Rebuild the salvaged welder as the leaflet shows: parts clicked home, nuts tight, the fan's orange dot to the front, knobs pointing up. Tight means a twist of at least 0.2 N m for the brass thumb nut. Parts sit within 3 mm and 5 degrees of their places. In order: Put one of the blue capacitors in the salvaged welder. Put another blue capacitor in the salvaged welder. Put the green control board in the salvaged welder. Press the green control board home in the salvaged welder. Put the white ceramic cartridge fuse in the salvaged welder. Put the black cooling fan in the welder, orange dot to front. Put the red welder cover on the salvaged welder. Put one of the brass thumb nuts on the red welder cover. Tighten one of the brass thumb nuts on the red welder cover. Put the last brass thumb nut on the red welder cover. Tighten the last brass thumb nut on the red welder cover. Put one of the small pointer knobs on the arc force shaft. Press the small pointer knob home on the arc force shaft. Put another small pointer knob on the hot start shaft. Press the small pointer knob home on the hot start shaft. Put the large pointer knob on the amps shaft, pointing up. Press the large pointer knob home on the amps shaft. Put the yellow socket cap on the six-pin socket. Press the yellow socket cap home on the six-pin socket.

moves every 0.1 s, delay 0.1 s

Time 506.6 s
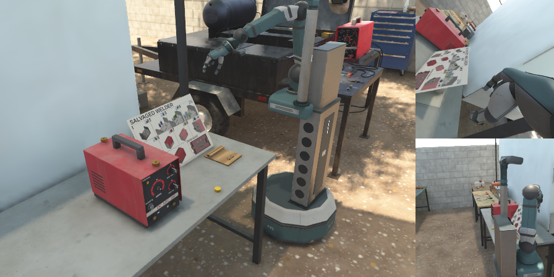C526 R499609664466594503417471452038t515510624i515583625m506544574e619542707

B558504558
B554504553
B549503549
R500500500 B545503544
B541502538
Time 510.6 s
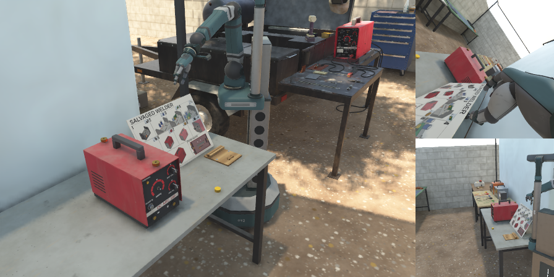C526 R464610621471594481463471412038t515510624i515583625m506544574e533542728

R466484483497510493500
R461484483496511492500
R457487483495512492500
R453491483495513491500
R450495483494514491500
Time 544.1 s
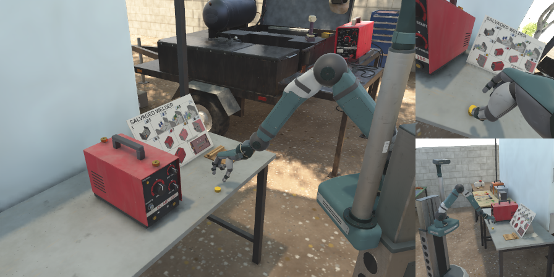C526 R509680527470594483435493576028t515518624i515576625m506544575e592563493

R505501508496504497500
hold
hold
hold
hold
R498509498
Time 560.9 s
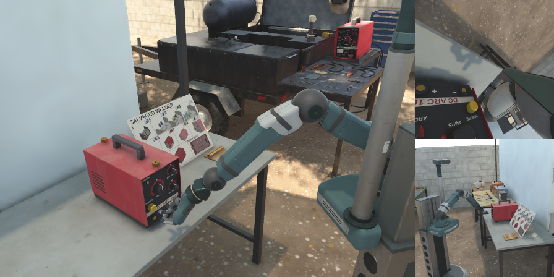C526 R457675466417528548483569430000t523545582i517548625m506544575e571581463

R495501503t499499499
R496500503500500500500t499500499
R496499503500501500500
R496500504
R496500504
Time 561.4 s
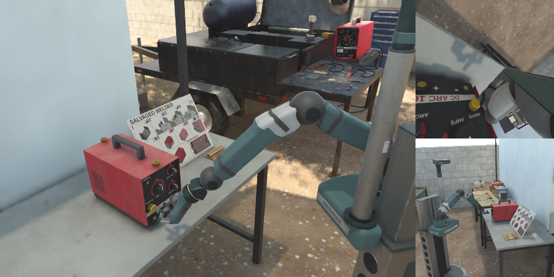C526 R455676468417528548483569430000t521544580i517548625m506544575e570583464

R495500503
R495500503
R496500504500501500500
R496499504
R495499504i500499500
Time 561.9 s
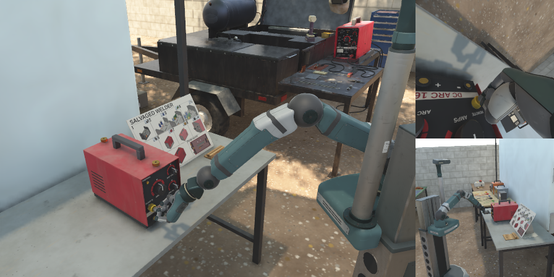C526 R452676469418528549482569430000t521544580i517548625m506544575e568584465

R493500505
R492499507500501500500
R491499508
R489499509500501501500
R488499510i500501500
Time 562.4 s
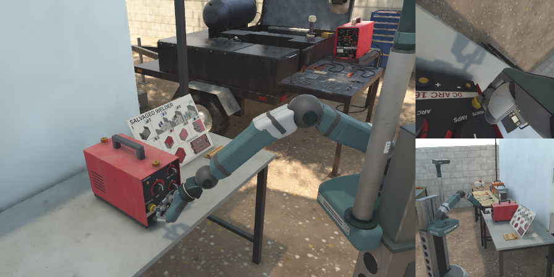C526 R452676469418529549483569430000t521544580i517547624m506544575e568585465

R486499513
R498502501500500500500i500502501 B500500500
hold
hold
hold
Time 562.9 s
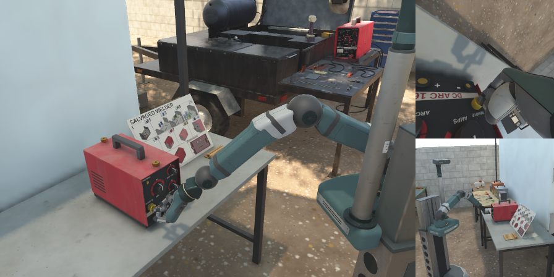C526 R452676469418530549483569430000t521544580i518546624m506544575e568585464

hold
hold
R501500500500500500500i499502501
R504500497
R509500494500499500500
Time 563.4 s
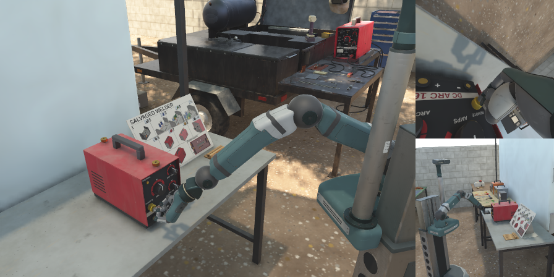C526 R452676469418529549483569430000t521544580i517548625m506544575e568585465

R513500491i500499500
R516500488500498500500
R517500487500498500500
R512499491
hold
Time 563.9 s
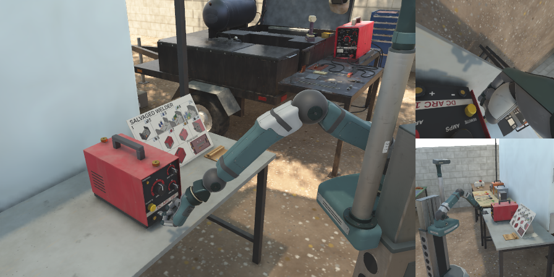C526 R459676464417529547485569429000t521544580i517547624m506544575e571581462

hold
hold
R517494488500498500500
R533487477499497500500
R538479476499496500500
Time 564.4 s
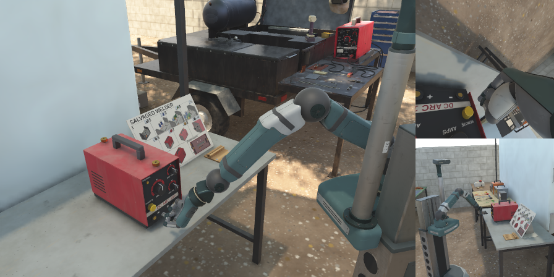C526 R462676461416530545486569429000t521544580i517547624m506544575e573578461

R534477482500497500500
R528477485500497499500
R525479487500497499500
R521482489500498500500
R516487492500498500500
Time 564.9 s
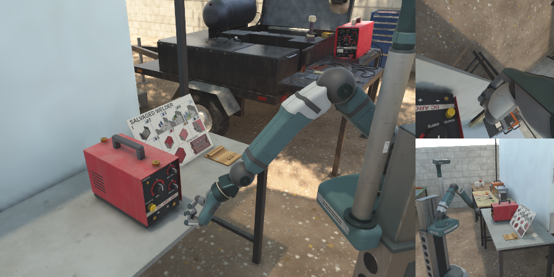C526 R479664451413530540491568428000t521544580i517547624m506544575e586563459

R509493495
R503497498
hold
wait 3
Rt500500508i499510503
Rt498493528i497528505
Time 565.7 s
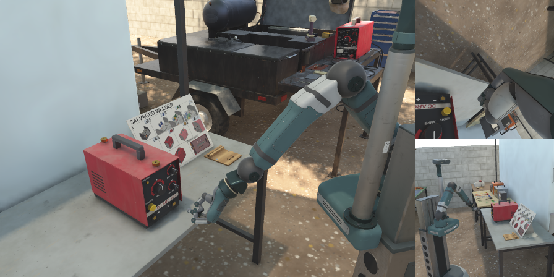C526 R483661449413530538492568428000t521544580i517547624m506544575e591560458

Rt496469542i498546502
Rt495451535i499547497
Rt496451516i500533495
Rt498470501
Rt499487497
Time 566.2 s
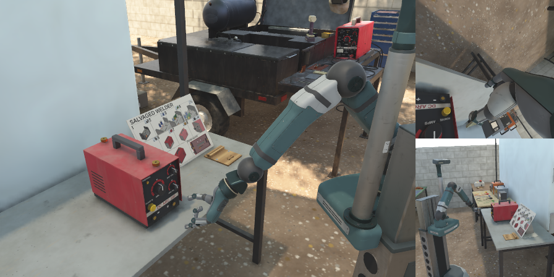C526 R483661449413530538492568428046t516509625i515596627m506544575e591560458

Rt500495499
hold
hold
hold
hold
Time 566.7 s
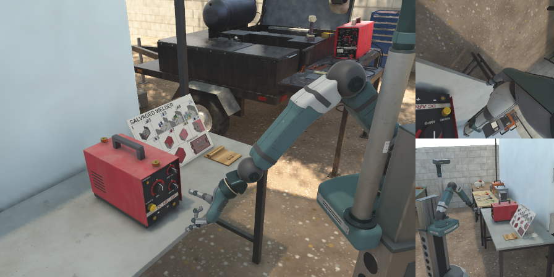C526 R483661449413530538492568428071t515488623i515604624m506544575e591560458

hold
hold
hold
hold
hold
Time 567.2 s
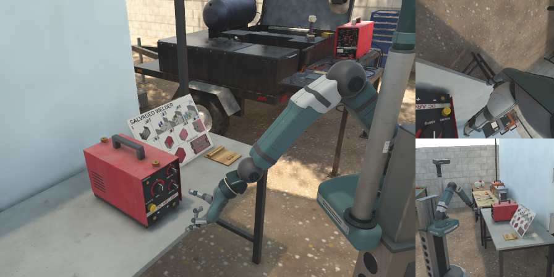C526 R483661449413530538492568428071t515488623i515604624m506544575e591560458

done
